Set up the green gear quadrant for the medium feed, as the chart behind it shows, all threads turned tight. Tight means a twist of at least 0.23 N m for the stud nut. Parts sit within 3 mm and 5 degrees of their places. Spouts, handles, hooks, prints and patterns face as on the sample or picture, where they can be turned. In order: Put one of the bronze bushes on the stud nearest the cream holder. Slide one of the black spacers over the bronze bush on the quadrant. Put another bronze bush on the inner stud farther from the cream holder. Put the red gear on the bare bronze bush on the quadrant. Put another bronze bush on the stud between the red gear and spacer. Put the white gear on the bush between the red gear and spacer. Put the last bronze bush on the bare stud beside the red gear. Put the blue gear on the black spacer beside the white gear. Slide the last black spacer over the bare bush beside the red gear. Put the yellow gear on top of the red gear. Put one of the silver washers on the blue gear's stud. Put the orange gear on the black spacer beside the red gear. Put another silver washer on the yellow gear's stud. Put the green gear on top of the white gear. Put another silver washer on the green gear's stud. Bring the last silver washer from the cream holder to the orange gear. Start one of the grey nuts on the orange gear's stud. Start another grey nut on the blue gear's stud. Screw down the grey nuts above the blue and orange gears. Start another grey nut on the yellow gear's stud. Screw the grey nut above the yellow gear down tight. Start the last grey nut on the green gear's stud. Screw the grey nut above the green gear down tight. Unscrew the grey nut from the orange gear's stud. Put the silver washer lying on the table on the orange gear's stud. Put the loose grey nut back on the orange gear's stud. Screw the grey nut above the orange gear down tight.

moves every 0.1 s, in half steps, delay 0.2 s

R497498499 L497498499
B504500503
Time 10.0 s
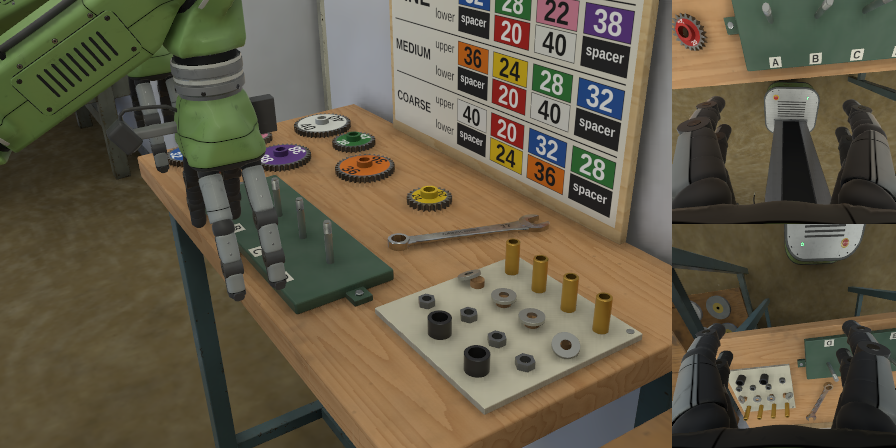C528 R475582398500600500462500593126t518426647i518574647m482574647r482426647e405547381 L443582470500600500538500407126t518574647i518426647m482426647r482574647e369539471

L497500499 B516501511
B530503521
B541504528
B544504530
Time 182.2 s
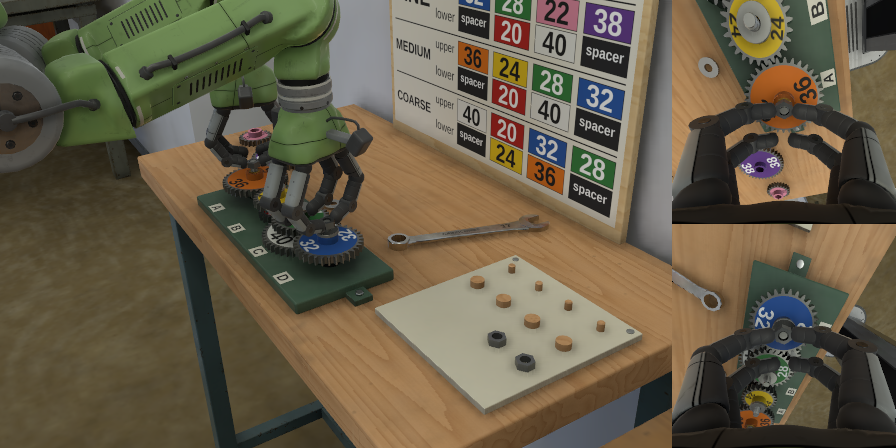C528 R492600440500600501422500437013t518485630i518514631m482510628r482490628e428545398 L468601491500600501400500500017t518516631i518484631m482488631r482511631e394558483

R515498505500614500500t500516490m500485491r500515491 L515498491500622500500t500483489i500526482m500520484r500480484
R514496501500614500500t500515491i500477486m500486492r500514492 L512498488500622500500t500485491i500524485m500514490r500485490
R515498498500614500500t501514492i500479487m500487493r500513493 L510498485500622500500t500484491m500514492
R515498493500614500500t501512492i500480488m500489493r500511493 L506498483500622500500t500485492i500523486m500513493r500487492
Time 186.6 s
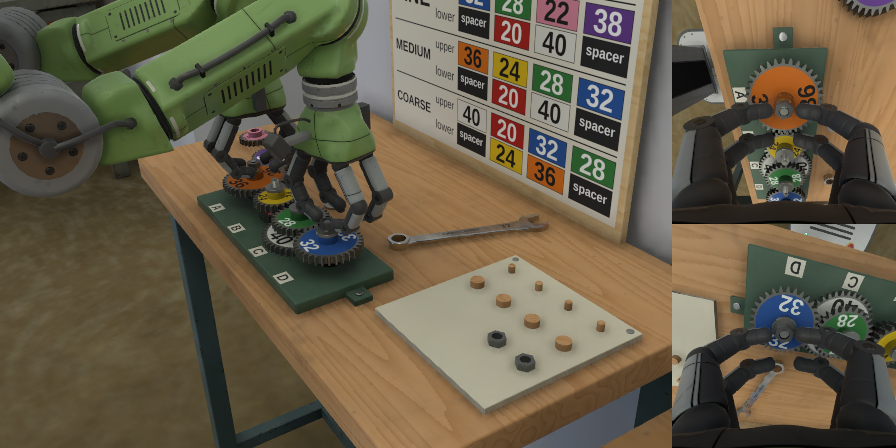C528 R498600440500600500419500559022t519481631i518519630m482518630r482482630e433552401 L471601483500600500579500561021t519518631i518481631m482482631r482518631e395553482

R479498501500380500500 L505498516500380500500
R480498498502380499500 L503498517502382499500
R480500493502380499500 L499500517502382499500
R481500492500382500500 L494500517502380499500
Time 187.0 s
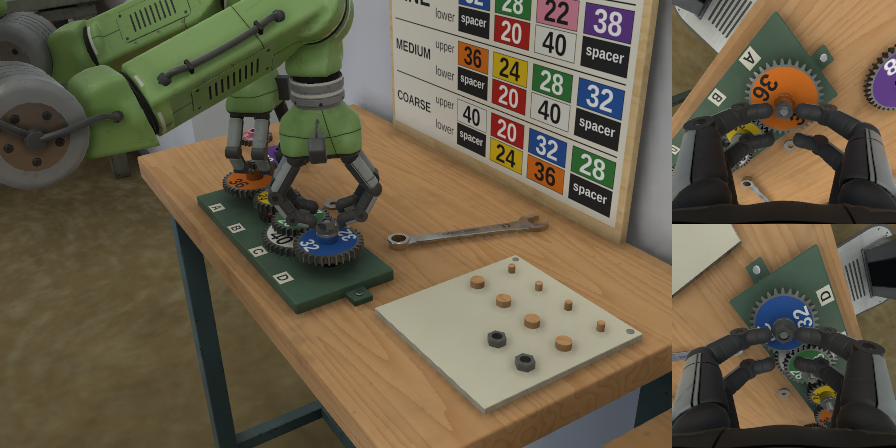C528 R494600441500600500402500478022t519481631i518519630m482518630r482482630e430549400 L473601486500600500507500600021t519518631i518481631m482482631r482518631e398555482

R485498490500392500500 L491498517499380498500
R489498490500412500500 L488498514499382498500
R493500492500448500500 L484498512500382500500
R496500498500480500500 L482500509500380500500
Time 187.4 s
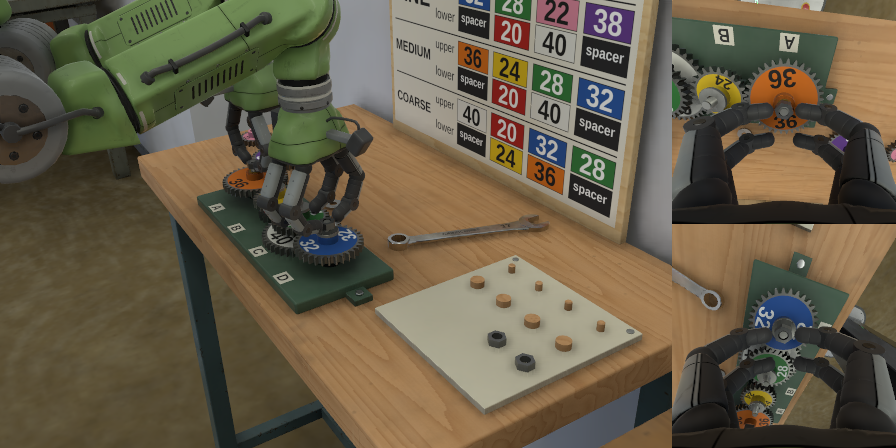C528 R492600439500600500444500417022t519481631i518519630m482518630r482482630e427547398 L471601490500600500430500572021t519518631i518481631m482482631r482518631e397557483

L483500506500380500500
L482500501500384500500
L483498499500396500500
L484500496500412500500
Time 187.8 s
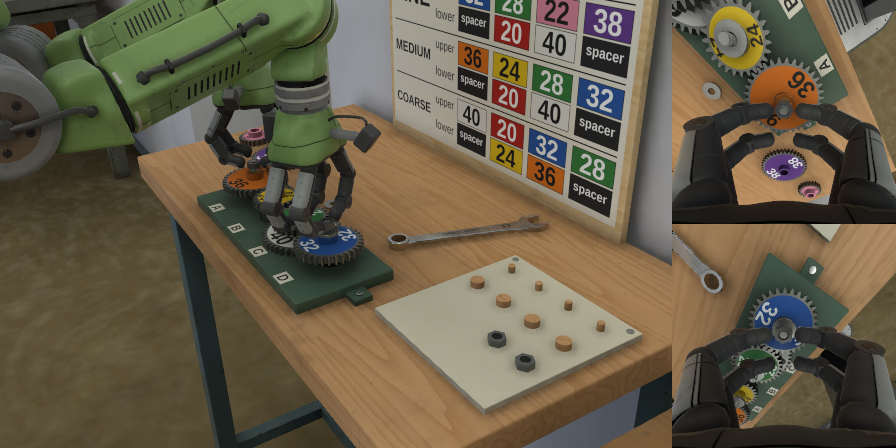C528 R491600439500600500452500413022t519481631i518519630m482518630r482482630e427546397 L468601491500600500400500496021t519518631i518481631m482482631r482518631e394559483

L489500497500446500500
hold
hold
hold
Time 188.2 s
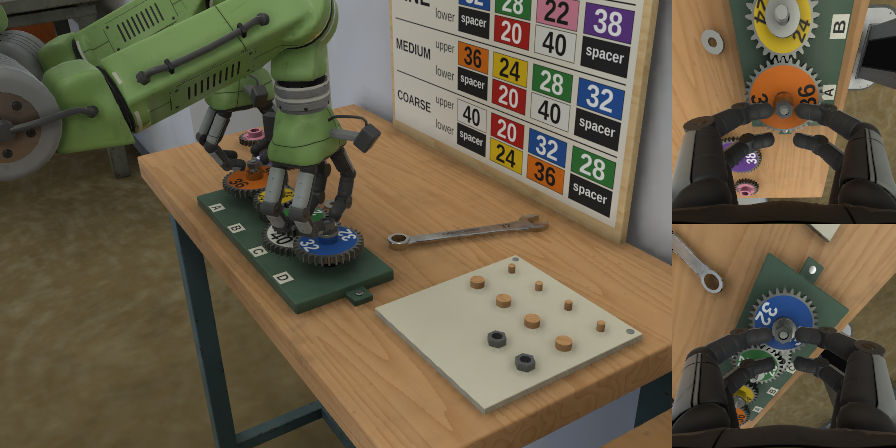C528 R491600439500600500451500413022t519481631i518519630m482518630r482482630e427546397 L466601491500600500410500455021t519518631i518481631m482482631r482518631e393560483

R499498498500502500500t500506500i500495500m500495500r500505500 L500498500500504500500t500495500i500505500m500505500r500495500
R500498500500508500500 L500498500500508500500
R498498501500516500500t500506500m500495500r500505500 L500498500500516500500t500495500i500505500m500505500r500495500
R499500503500528500500t500499500i500500501m500495500r500505500 L503500501500528500500t500501499i500506500m500505500r500495500
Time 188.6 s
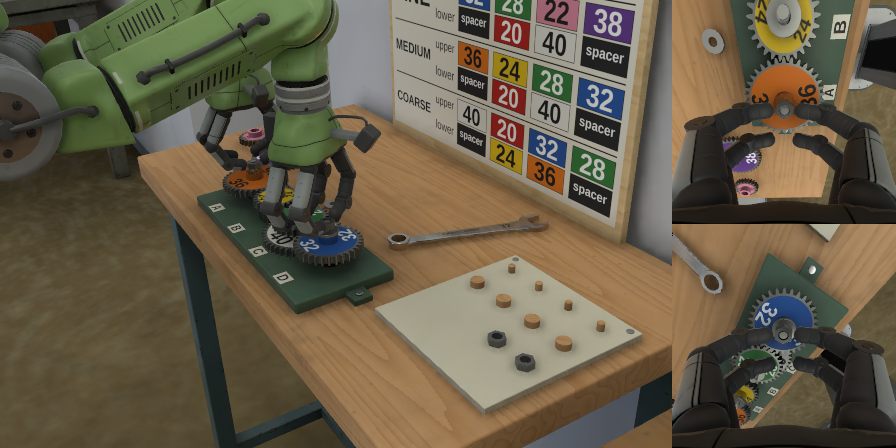C528 R491600439500600500450500414015t519485631i518516630m482515631r482485631e427546398 L466601491500600500409500458016t519516631i518484631m482485631r482515631e393560483

R503500505500550500500t500502498i500495498m500496498r500504498 L505500501500550500500t500498497i500506496m500505497r500495497
R507500508500572500500t500509493i500485491m500487491r500513491 L510500501500574500500t500491493i500515490m500513491r500487491
R510498508500594500500t500515490i500477484m500480485r500520485 L512500497500598500500t500484490i500522483m500520485r500480485
R513498506499608498500t500515490i500477484 L514498496500614500500i500523484m500517488r500483488
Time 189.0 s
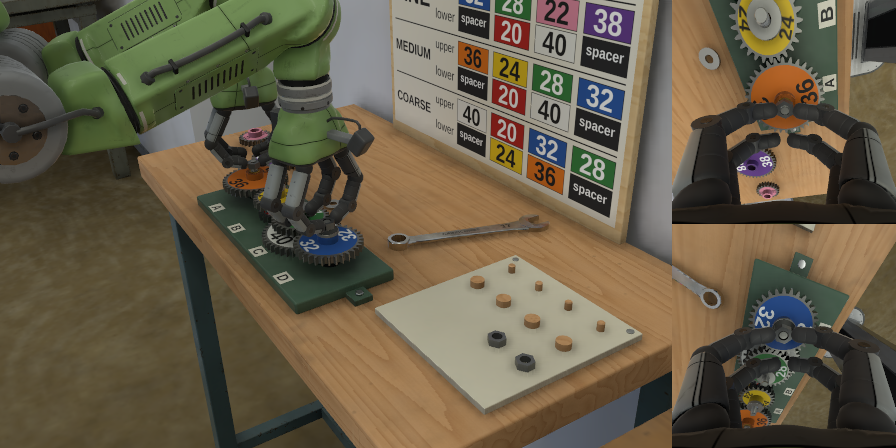C528 R492600440500600500424500435013t519486630i518514630m482509628r482491628e428548398 L468601491500600500401500490013t519515630i518486631m482492628r482509628e394559483

R516498504499616498500t499516491i500476485m500485491r500516491 L514498492500622500500t499485492m500515491r500485491
R516498500500616500500t499515492i500478486m500485492r500515492 L513498487500626500500i500523485m500514492r500486492
R516498495500616500500t499514492m500486492r500514492 L510498485500626500500t499487493i500522486m500512493r500487493
R515500493500616500500t500512492i500480487m500488492r500512492 L507498484500626500500t500488494i500520488m500511494r500489494
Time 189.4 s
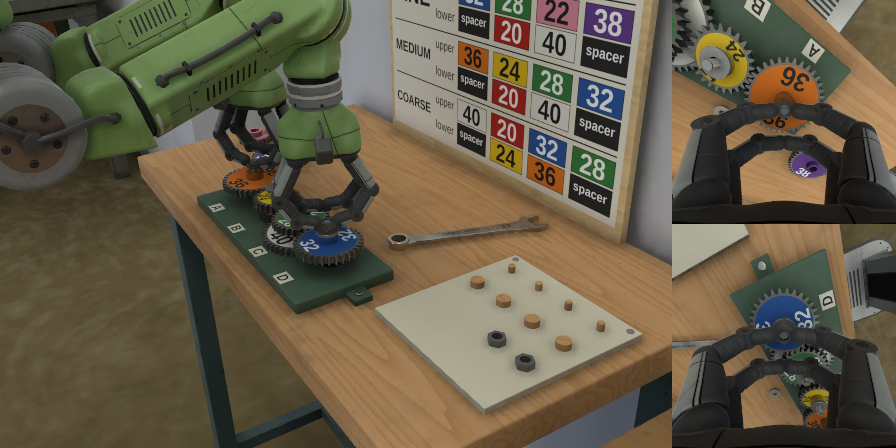C528 R496600441500600500400500508011t518487630i518514631m482506627r482494627e431551400 L471601490500600500426499567011t518513630i518486631m482495626r482506626e397557483

R513500490500616500500t500510494i500482489m500490494r500510494 L503498482500626500500t501490494i500519489m500509495r500491495
R512498488500616500500t500509495i500484491m500492495r500508495 L499498479500626500500t500492495i500517490m500507496r500493496
R508500486500616500500t500508496i500485492m500494496r500506496 L495500480500624500500t500493496i500515491m500505497r500494497
R506500483499616498500t500507496i500486493m500495497r500505497 L490500483498624501500t500494496i500513492m500504498r500496497
